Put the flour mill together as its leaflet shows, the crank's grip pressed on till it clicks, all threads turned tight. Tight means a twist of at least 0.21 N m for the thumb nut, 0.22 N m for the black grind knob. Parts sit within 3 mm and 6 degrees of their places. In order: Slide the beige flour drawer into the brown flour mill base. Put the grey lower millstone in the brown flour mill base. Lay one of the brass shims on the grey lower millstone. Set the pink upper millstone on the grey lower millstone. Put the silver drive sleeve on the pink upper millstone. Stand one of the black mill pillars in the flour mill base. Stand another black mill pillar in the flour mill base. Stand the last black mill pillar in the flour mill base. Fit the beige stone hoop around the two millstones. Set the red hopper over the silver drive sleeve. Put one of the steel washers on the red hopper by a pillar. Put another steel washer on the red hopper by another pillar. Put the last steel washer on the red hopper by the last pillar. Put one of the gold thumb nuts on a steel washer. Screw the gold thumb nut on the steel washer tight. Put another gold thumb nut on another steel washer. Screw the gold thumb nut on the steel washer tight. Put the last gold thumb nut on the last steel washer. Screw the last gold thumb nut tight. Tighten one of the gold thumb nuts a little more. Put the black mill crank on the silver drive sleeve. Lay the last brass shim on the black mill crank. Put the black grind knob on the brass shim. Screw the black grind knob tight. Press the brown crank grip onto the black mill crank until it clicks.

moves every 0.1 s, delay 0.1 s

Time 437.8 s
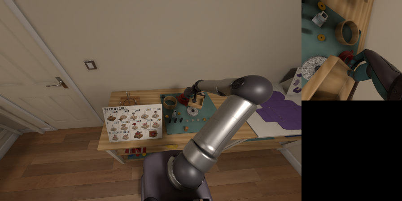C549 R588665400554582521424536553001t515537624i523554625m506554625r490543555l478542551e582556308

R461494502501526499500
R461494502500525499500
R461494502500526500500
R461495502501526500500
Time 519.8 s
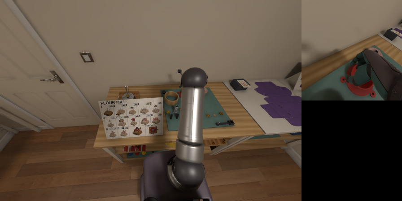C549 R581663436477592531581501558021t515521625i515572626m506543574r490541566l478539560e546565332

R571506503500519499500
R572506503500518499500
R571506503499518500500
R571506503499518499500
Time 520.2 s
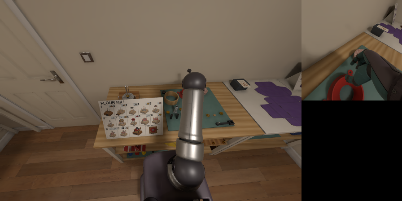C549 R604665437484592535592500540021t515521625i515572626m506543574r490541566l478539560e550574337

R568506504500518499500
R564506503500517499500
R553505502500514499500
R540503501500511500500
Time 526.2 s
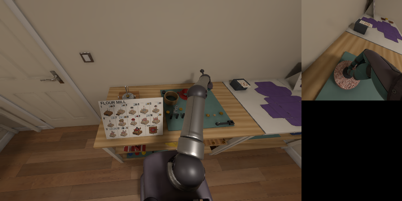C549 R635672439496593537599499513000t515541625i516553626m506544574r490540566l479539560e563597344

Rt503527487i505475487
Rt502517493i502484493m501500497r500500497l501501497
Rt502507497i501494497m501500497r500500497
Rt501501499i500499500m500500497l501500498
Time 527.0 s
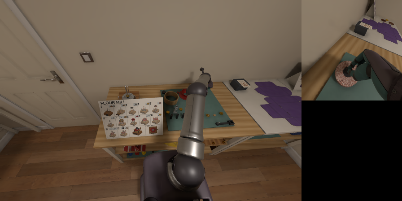C549 R632667439495592538599499515000t514540624i517554626m506544569r490540561l479540555e561592343

Rt500486500m500500502r500500502l500500502
Rm500500501r500500502
Rr500500502l500500502
Rm500500501r500500502l500500502
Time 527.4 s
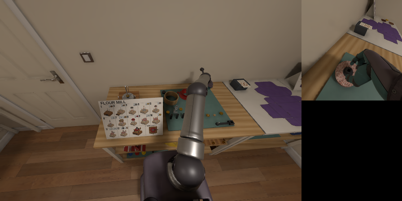C549 R632667439495592538599499515021t514522624i516572626m506544573r490540564l479539558e561592343

R500501499r500500502
R503506500500501500500t500501500
R505511500i499499500
R506515501500502500500
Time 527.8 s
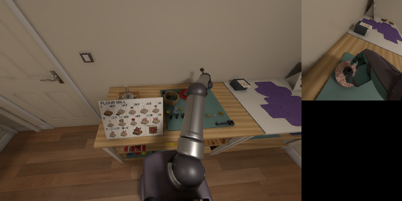C549 R633668439495593538599499514022t515521624i515573626m506544574r490540566l479539559e561593343

R504515500i500499500
R502514500
R501512499
R500511499
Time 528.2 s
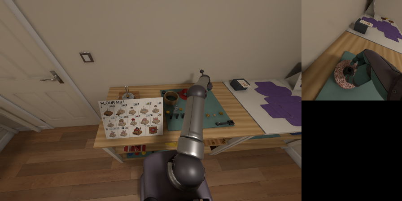C549 R634673439496593538599499513021t515522624i515572626m506543574r490540566l479539559e563597344

R500508499500500500500
hold
hold
hold
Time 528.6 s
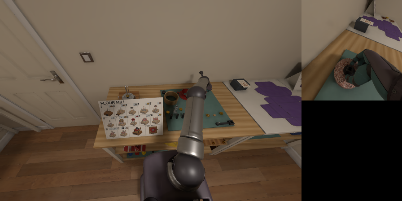C549 R634676439496593537599500513021t515522624i515572626m506543574r490540566l479539559e563600344

hold
R499499499t501504501i500494500
hold
Ri499494500
Rt500505500i500494500
Rt499506500i500494500
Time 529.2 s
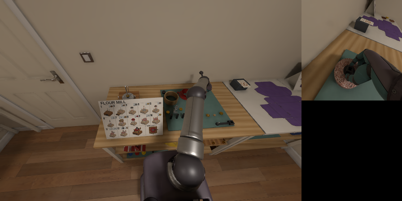C549 R634676440496593537599500513015t515525625i515567626m506543574r490540566l479539559e563600344

Rt500506500i501493500
Rt500506499i500498499
Rt500507498i501491498
Rt502519493i504479492m500500498r500500498l500500498
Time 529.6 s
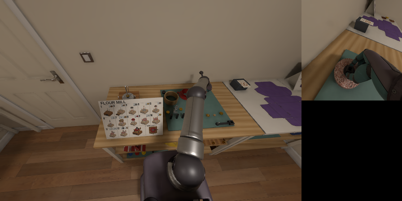C549 R634676440496593537599500513009t515529625i515563626m506544574r490540566l479539559e563600344

Rt503530488i506468486m500500497r500500497
Rt504533485i507465482m500500497l501500497
Rm500500497r500500497
Rt503527490i505472488m500500497r500500497l501501498
Rt502518494i504479492m500500497l501500498
Rt501515495i503483494m500500497r500500497l500500498
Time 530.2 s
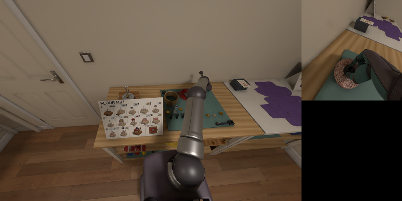C549 R634676440496593537599499513007t515531624i515561626m507544569r490540561l479540556e563600344

Rm500500497l500500498
Rm500500497r500501497l500500498
hold
Rm500500497r500501498l500501498
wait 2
Rt502516496m500501499r499501499l500501499
Rt502517495i503481493
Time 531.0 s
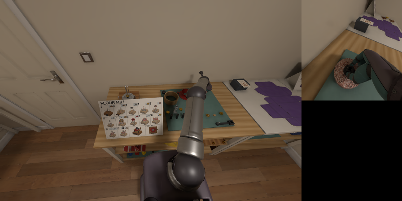C549 R634676439496593537599499513008t515530624i516562626m507545563r490541557l478541551e563600344

hold
R499500499r500502499
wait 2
Rt503522493i504477491
Rt503526490i505473488
Rt504531487i506469485
Rt504534485i506465482
Rt505537482i508462479
Rt506541479i509459476
hold
Rt506540479
R500498499
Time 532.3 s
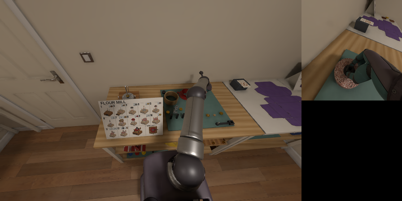C549 R634676440496593537599499513007t515532624i515562626m507545563r490543556l478542551e563600344

R500497499
R500494499
R500491499t505537482i508461478
R500489499t504531487i507466484m500500499
R499487499t505534484i508463480
R499488498t506538481i509460477
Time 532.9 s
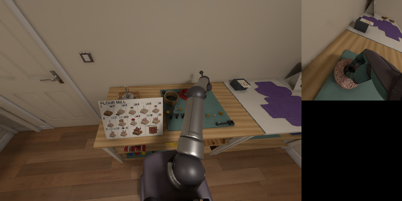C550 R634675439496593537599500513007t515531624i515561626m507545563r490543556l478542551e563599344

Rt506540479i509459475
R499493498
hold
R499495499
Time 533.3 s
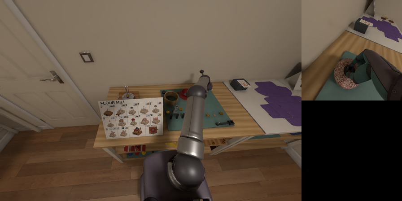C549 R634673439496593537599500513007t515532624i515562626m507545562r490543556l478542551e563598343

hold
R498495498
R488488496500497500500
R476477494500494500500
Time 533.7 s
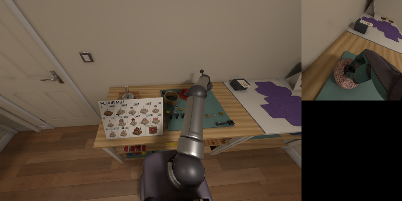C550 R634673439496593537599500513007t515532624i515562626m507545562r490543556l478542551e563597343

R461466491500491500500
R452459489500489500500
R446456488500487500500
R444455487500486500500
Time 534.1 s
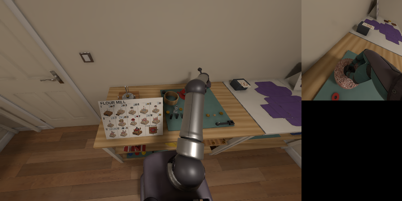C550 R624665437493593537598500521007t515532624i515562626m507545562r490543556l478542551e556584341

R443455487500486500500
R443455487500486500500
R442457487500486500500
R442458487500486500500
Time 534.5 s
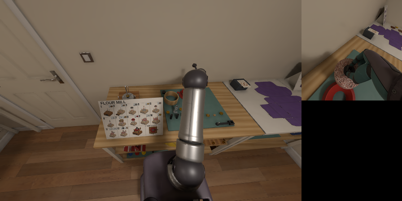C549 R606651434487593535594499535007t515532624i515562626m507545562r490543556l478542551e548567333

R440461487500485500500
R439464487500485501500
R438467487500484500500
R436470486500484500500
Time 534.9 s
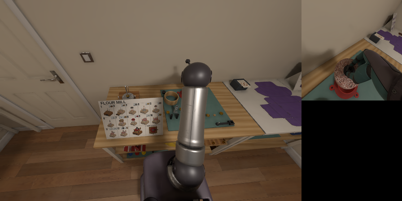C549 R584637429481593533586499552007t515532624i515562626m507545562r490543556l478542551e540551320

R435473486500484500500
R434476486500484501500
R434479486500484501500
R433482486500483500500
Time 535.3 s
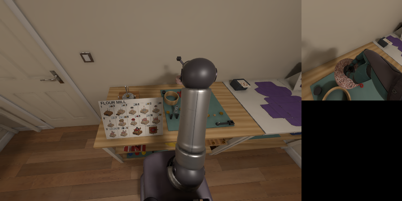C549 R566630426476593529576499565007t515532624i515562626m507545562r490543556l478542551e537546313

R432485485500483500500
R432487485500483500500
R432489485500483501500
R432489486500483501500
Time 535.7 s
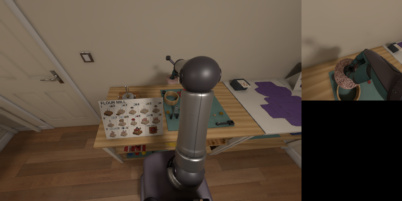C549 R544626421471593525563499578007t515532624i515562626m507545562r490543556l478542551e534541306

R431489486500483501500
R431489485500483500500
R432489485500483500500
R432488485501483500500e497498495
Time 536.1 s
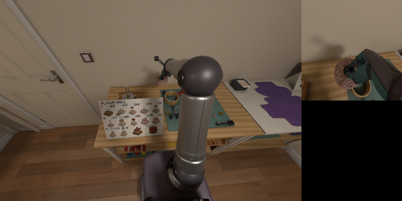C549 R521623417467593519547499588007t515532624i515562626m507545562r490543556l478542551e532539301

R432489486501483500500
R432489486501483501500
R432489486500483501500
R431489485500483501500
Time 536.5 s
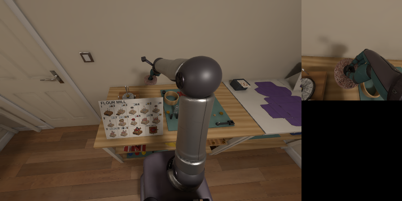C549 R499620412464593513530498596007t515532624i515562626m507545562r490543556l478542551e530538299

R432489485500483500500
R432488486500483500500
R432489486500483500500
R433490486500483501500
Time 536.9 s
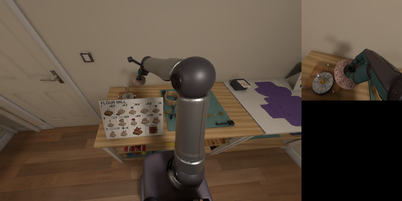C549 R476617407463593505511499599007t515532624i515562626m507545562r490543556l478542551e527539300

R440499487500485501500
R450510489500487501500
R468519493
R484522496
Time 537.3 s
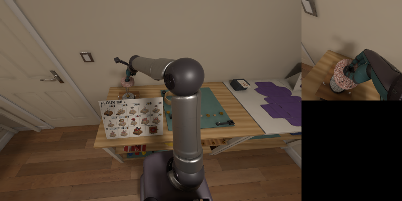C550 R449616404462593498493499600007t515532624i515561626m507545562r490543556l478542551e518541305

R496516497501498500500
R500507498
hold
R501498499500500501500
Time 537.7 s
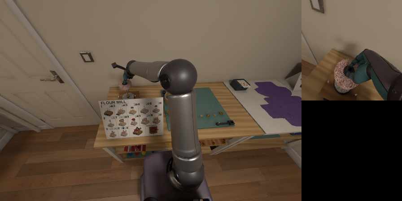C550 R445623403462593497489498599007t515532624i515561626m507545562r490543556l478542551e516543308

hold
hold
hold
hold
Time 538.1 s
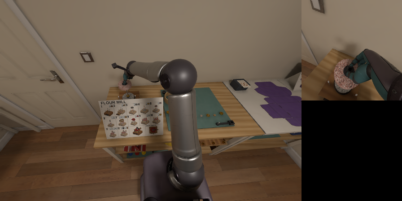C550 R445623403462592497489498599007t515532624i515561626m507545562r490543556l478542551e516543308

hold
R503497499
hold
hold
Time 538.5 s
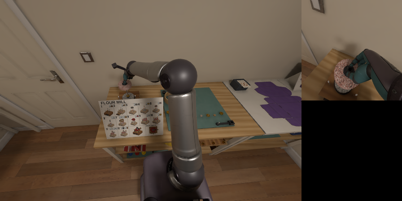C550 R445623403462592497489498599007t515532624i515561626m507545562r490543556l478542551e516543308

hold
hold
R503498498
R503500497501502500500
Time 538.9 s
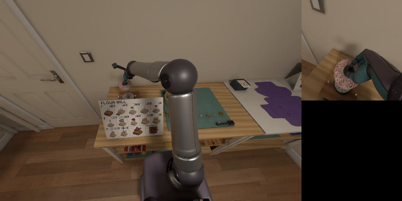C550 R445623403462592497489498599007t515532624i515561626m507545562r490543556l478542551e516543308

R504502496
R503503497t507540479m500500501
R502504498501501501500
R502504499
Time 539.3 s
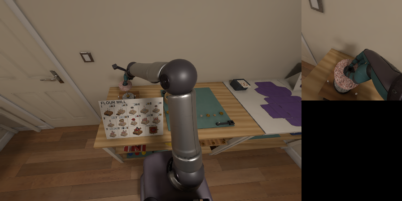C550 R446624402462592498490498600007t515532624i515561626m507545562r490543556l478542551e515542307

R502504499
R501504499
R501503499
R502504499
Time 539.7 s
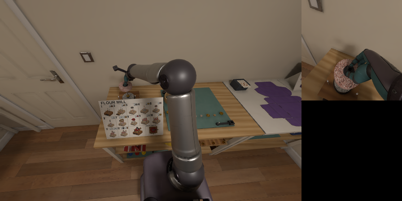C550 R446626402461592499491497600007t515532624i515561626m507545563r490543556l478542551e515543308

R502504499
R502504498
R502502499
R501500499
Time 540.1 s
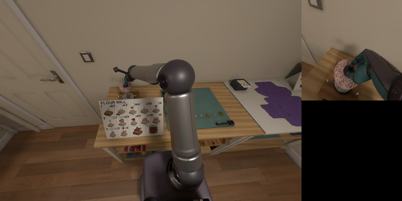C550 R446628402461592499491497600007t515532624i515561626m507545563r490543556l478542551e515543308

hold
hold
hold
R502509498
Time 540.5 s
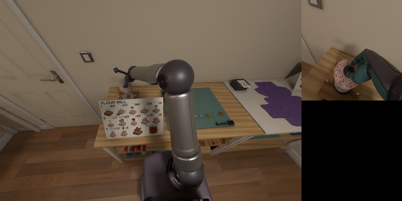C550 R446629402461592499491497600007t515532624i515561626m507545563r490543556l478542551e514543309

R502521498
R502534499
R501539499
R502541499
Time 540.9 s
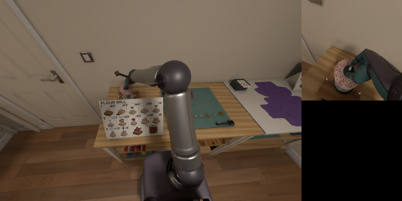C550 R446636402461592499491497600007t516531624i516561626m507545563r490543556l478542551e513545311

R502539499
R501533499
R502526499
R502517499
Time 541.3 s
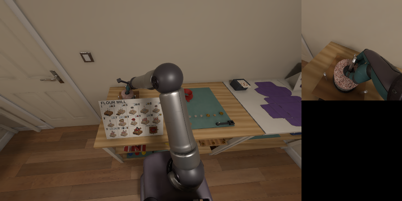C550 R446649402461592499491497600007t516531624i516561626m507545563r490543556l478542551e510549315

R502510499
hold
hold
hold
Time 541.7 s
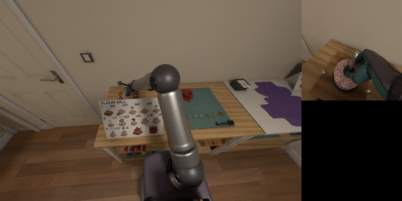C550 R446654402461592499491497600007t516531624i516561626m507545563r490543556l478542551e508552318

hold
R501499499t503522492i504477491
Rt501500500i500499500
Rt500498500i500502500
Rt500497500i500504500
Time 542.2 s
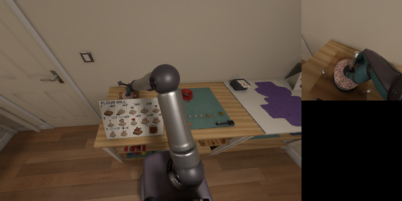C550 R446654402461592499491497600008t516530624i516562626m507545563r490543556l478542551e508552318

Rt500491499i500510499m500500502r500499502l500499501
Rt499491499i499511499m500500504r500496504l501497503
Rt499494500i499507500m500500506r500499505l501498505
Rt499499500i500501500m500500506r500499503l500499503
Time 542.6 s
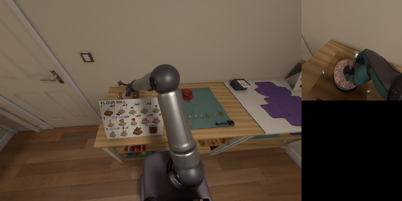C549 R452655402461592500491497600020t516522624i515571625m507545565r490542558l478540552e514553317

R503493498t500506500i501496500m499499507r500500506l500500506
R506481497t501516497i502486497m499499503r500499503l501500503
R517469494500501499500t500506499i500494499m500499503r500499504l501500503
R532462490500503498500t501513497i501486497m500500499r500500499l501501499
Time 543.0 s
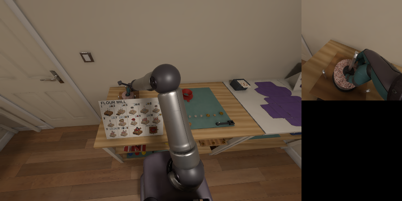C550 R446652402461592499491497600015t515526624i516568625m506544572r490540564l478539558e509551317

R545460487500505498500t499492502i499507502m500500502r500500502l500500501
R553460484500505498500
R557463483499506498500
R559468483499506498500
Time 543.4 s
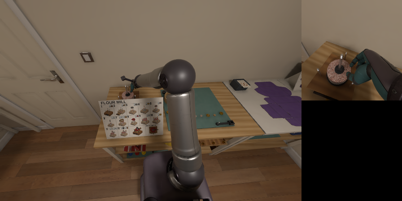C549 R466639398463593502496497600015t515526624i516569625m506544574r490540566l479539559e525541304

R562477482499506497500
R564486481499506497500
R566497481499506497500
R565507481499507498500
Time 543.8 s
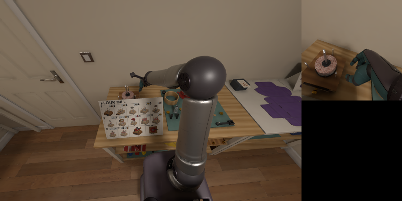C549 R483632393465594503502498600019t515523624i515570626m506544574r490540566l479539559e533536297

R565515481499507498500
R563521481499507498500
R563523482499506497500
R562525482499506497500
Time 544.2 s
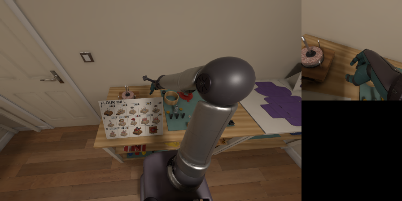C549 R504636388468595505510498599019t515523624i515570626m506544574r490540566l479539559e540534291

R563525482499506498500
R562525481499506498500
R563525481499507498500
R562525481499507497500
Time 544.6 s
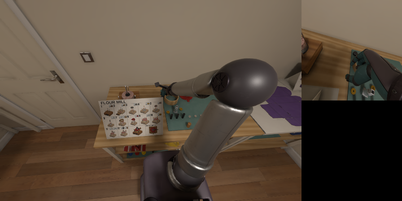C549 R525644382471595506517499599019t515523624i515570626m506544574r490540566l479539559e550534290

R561525482499506497500
R558524483499506498500
R551520485499505498500
R541516488500504499500
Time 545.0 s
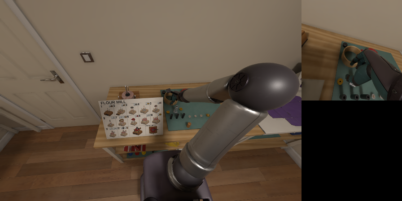C549 R544653377474596507524500597019t515523624i515570626m506544574r490540566l479539559e560537289

R527510491500503499500
hold
R506502497
hold
